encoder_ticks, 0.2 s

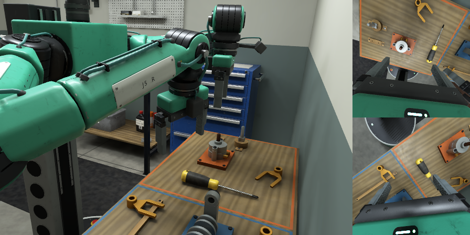R joints 76 56 -63 121 98 -98 -84, 474 -227 156, -4 19 -98, 52 84 14, 110. L joints 95 12 -78 94 -84 102 -97, 534 -42 216, 0 0 -100, 0 -100 0, 110. Torso joints 606. Base. Camera 615 -777 398, -26 91 -32, 96 29 4
2909,2687,1331,3430,3160,931,1092,110,3131,2186,1157,3114,1090,3214,940,110,606,0,0,2048

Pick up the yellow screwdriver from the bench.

2975,2666,1255,3437,3159,939,1023,110,3130,2186,1157,3114,1089,3213,941,110,607,0,0,2048
